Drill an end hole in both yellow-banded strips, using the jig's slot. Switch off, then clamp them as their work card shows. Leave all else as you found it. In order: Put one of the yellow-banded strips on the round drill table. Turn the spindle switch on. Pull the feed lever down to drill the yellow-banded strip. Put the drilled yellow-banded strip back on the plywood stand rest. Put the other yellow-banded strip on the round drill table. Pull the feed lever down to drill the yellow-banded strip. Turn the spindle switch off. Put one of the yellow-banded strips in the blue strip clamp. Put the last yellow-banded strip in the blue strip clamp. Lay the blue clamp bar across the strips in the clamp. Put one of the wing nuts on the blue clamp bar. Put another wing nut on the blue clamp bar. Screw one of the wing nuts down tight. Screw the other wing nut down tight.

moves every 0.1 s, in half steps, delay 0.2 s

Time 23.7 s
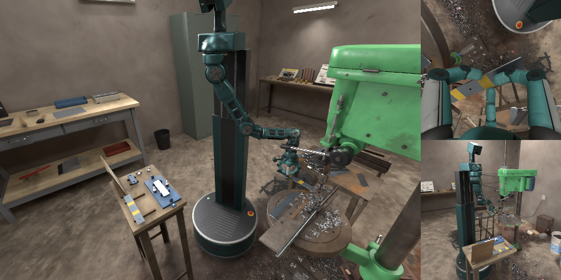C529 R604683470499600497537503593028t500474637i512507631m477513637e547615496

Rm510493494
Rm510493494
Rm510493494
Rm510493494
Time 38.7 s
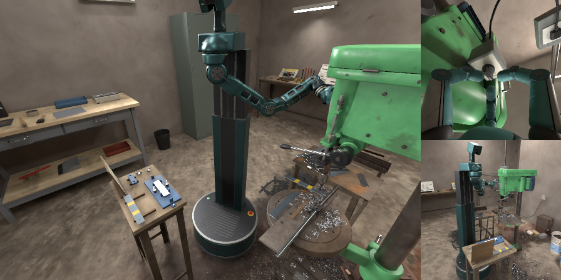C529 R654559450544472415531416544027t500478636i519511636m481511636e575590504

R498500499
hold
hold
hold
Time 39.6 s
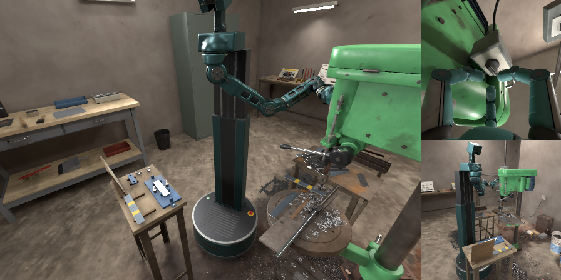C529 R655557446541469414530416545027t500478636i519511636m481511636e577588502

R511492474t500505500
R505494489t500499500i496498500m504498500
Ri496498500m499500500
Rt500502498i496498497m504498497
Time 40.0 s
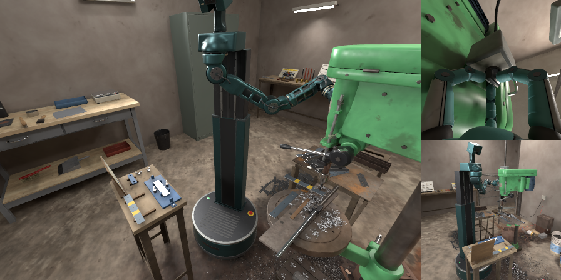C529 R657555440540469414531416544019t500482636i516509636m484509636e579585499

Rt500512493i486492489m514492489
Rt500519487i478487479m522487480
R500500500t500518488i475486476m524486478
R500500500506500491500t500515489
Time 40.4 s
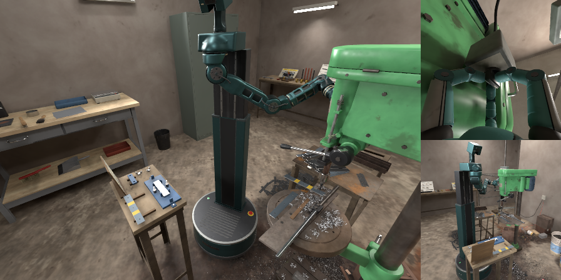C529 R657555440540469414530416544015t500486634i515509636m487508635e579585499

R501500502515502481500t500513490i475485477m521488480
R503500503525502467500t500513489
R503502503534502457500t500511490i476486480m517490483
R503500503538502450500t500512489i474485477m519489480
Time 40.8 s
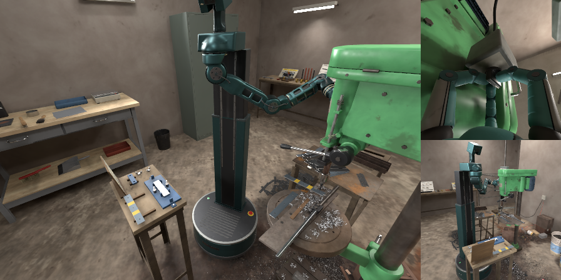C529 R657555439537473411519408535012t500489634i516510636m490506634e580584499

R503500503541502449500
R504500501542498445500t500513488i474485476
R504500499543494441500m519489478
R504500499543490439500
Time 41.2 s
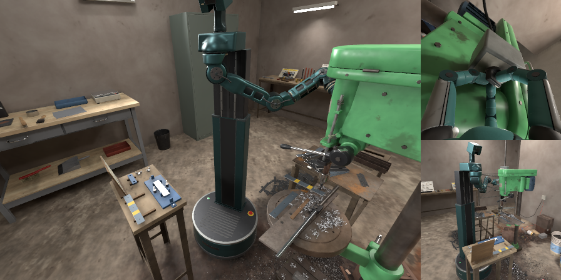C529 R657556440526486405491401513012t500488635i516509637m490506636e582579499

R505498497544486437500
R505498497542484437500
R503498497539484438500
R503498497538484444500
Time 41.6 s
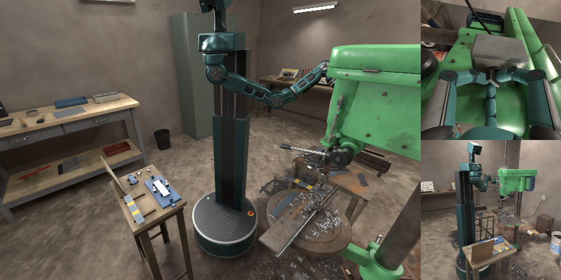C529 R657557440521504402453413486011t500489635i516509637m490506637e583578497

R502498499534488451500
R502498499527492462500
R502496499519494474500t500509492i479488483m515492485
R500496500509496488500t500503498i491495496m506497496
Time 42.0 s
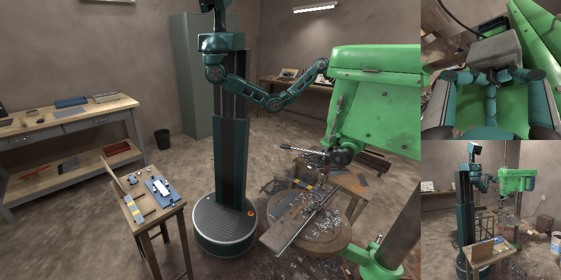C529 R658558440530519407426443464011t500490634i517510636m491505635e580583493

R500496500502498499500t500499500i500500501m500500501
R500496500499500504500t500499500m499501501
R500496500497500505500t500498499i502501500m498501500
R498496501497500505500t500498500i502501500m498501500
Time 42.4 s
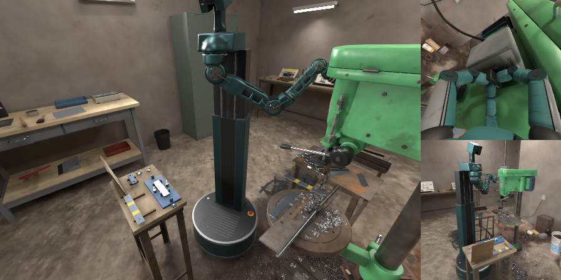C529 R658558441533522408422451460012t500488635i517510637m490506636e579583492

R497496505t500493500i505503500m493504500
R494494513499500502500t500487501i507504500m488507500
R490492522t500486502i505503500m488507500
R484492535t500489502i501501500m492504501
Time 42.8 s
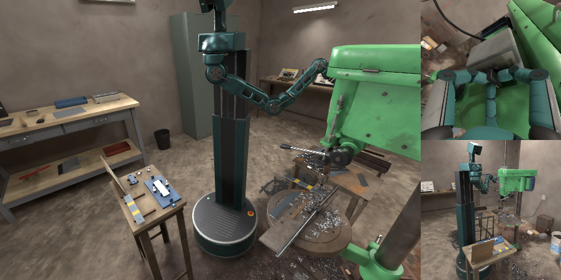C529 R658557442533521408424449461025t500481635i521512637m484509636e580583493

R485494540t500498501i498499500m498501501
R489494534t500503500i498499500m501499500
R492496523m502499500
R495498511
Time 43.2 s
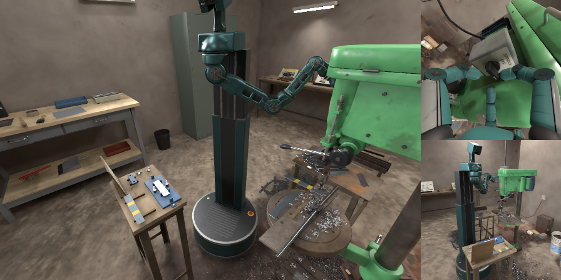C529 R655555448533521408424448461038t500472637i522513637m477514637e579584497

hold
hold
hold
hold
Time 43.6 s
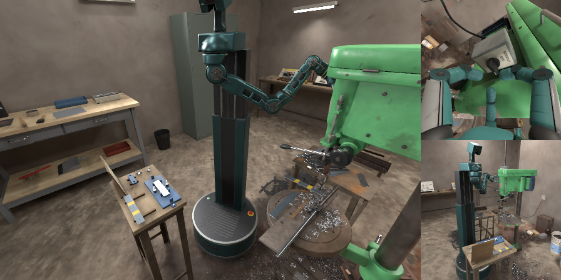C529 R654555451533521408424448461034t500475636i522513637m478513636e579584498

hold
hold
hold
hold
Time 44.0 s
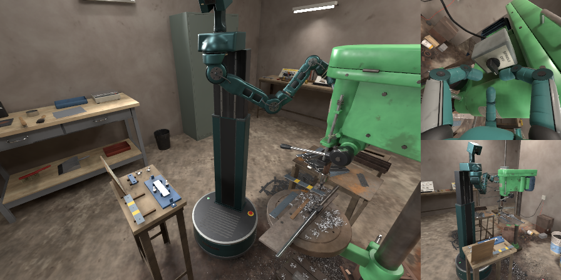C529 R654555451533521408424448461034t500475636i522513637m478513636e579584498

hold
hold
hold
hold
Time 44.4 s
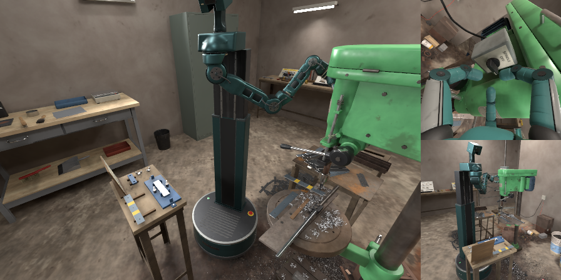C529 R654555451533521408424448461034t500475636i522513637m478513636e579584498

hold
hold
hold
hold
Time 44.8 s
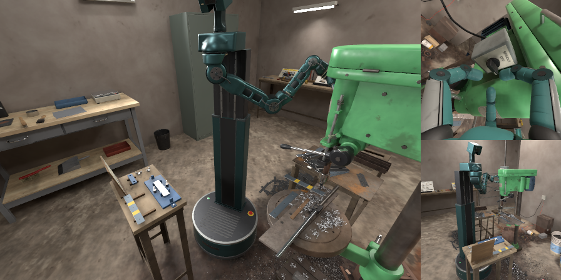C529 R654555451533521408424448461034t500475636i522513637m478513636e579584498

R489510510501500498500t500503500i496498500m503498500
R478522519503500497500t500504500m504498500
R461538529503502497500i495497500m504498500
R443552534503506495500t500504500i495497500m504498500
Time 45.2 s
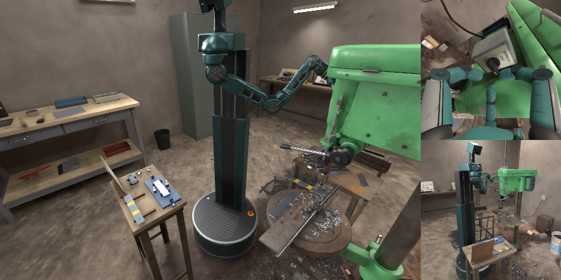C529 R653556452533522408423449461031t500476636i520512637m479512636e578587499

R425566525503510495500i495497500m504498500
R411570509503512495500t500503500i495497500m504498500
R405570493503516495500t500504500i495497500m504498500
R401568482501518496500t500504500i495497500m504498500
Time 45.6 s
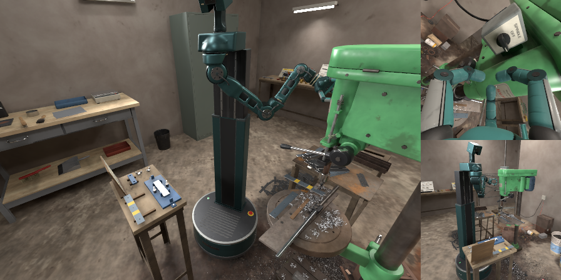C529 R637570458529523407419454463019t500481636i514508637m485509636e566601503

R401566476498518499500t500504500i495497500m504498500
R402564472498518499500t500504500i495497500m504497500
R403562470498520499500t500505500i495497500m504497500
R401560467498520501500t500505500i495497500m504497500
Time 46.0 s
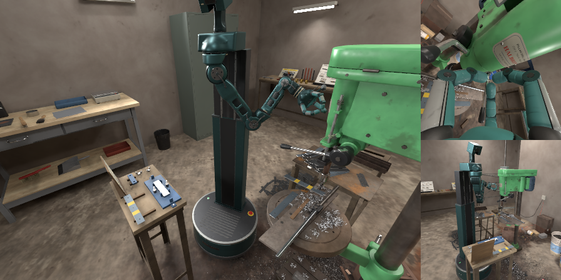C529 R619583454519523405415455472009t500485637i509505637m488507637e548614502

R401560467497518503500t500505500i497498499m504497500
R403560468499518504500t500505500i498499499m505497500
R413556470499516504500t500505499
R428552476499514504500t500502498i496497497m503498497
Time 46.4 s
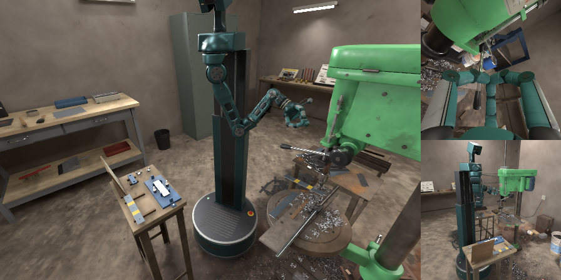C529 R594598446505521402413453486000t500491637i506503638m492504638e528622501

R453550483499510504500t500503497i494497496m504498496
R478546490499506502500
R493542494t500503498
R501536498
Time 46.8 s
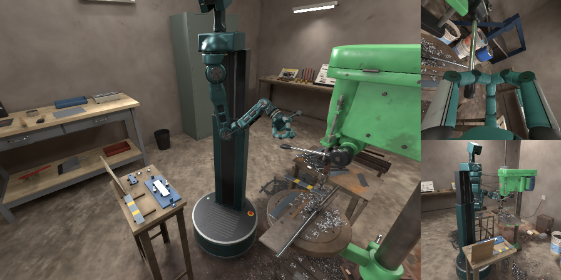C529 R583607442497521402413452492000t500492637i506503638m493504637e515625501

R502520501
R500506500i496498496
hold
hold
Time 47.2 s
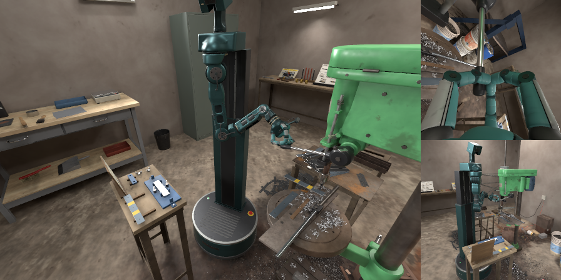C529 R583613441497521402413452493000t500492637i506503638m493504637e512625501

Rt500502498
hold
hold
Ri496498497m503498498
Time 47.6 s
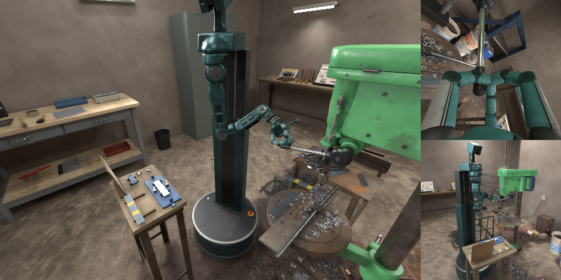C529 R583613441497521402413452493000t500491636i506503637m493504637e512625501

hold
hold
hold
hold
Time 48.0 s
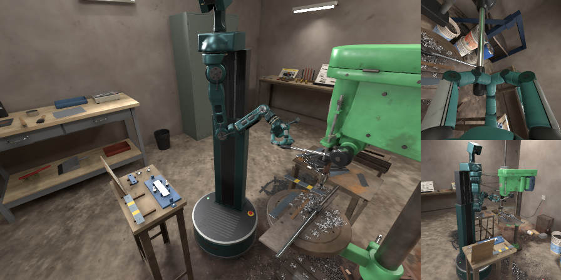C529 R583613441497521402413452493000t500491636i506503637m493504637e512625501

hold
Ri497498497
Rm502499498
hold
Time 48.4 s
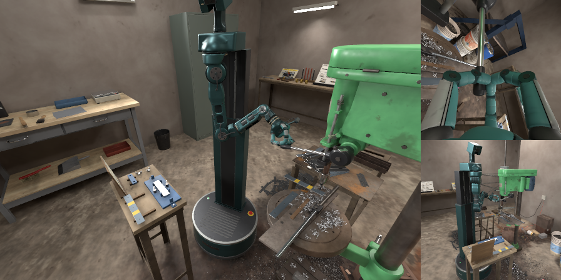C529 R583613441497521402413452493000t500491636i506503637m493504637e512625501

hold
hold
hold
R503518497
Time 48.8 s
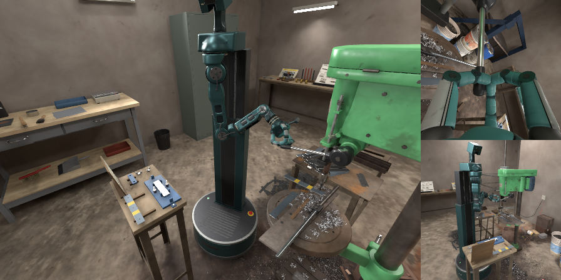C529 R583613441497521402413451493000t500492636i506504637m493504637e512625501

R506536493
R507556489
R510566486t500508494i488493489m511493490
R513568483t500515487i480488478m520489479
